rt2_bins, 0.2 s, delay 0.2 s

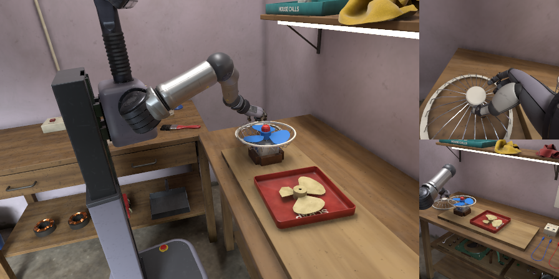R 602 63 84, 33 45 -83, 81 -59 0, 38, tips 12 4 105, 13 73 105, 5 36 62, -8 34 55. Camera -14 -981 588, 30 85 -44, 92 -38 -9

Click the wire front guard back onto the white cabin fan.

0 129 129 124 128 128 128 128 128 128 128 128 128 128 128 128 128 128 128 128
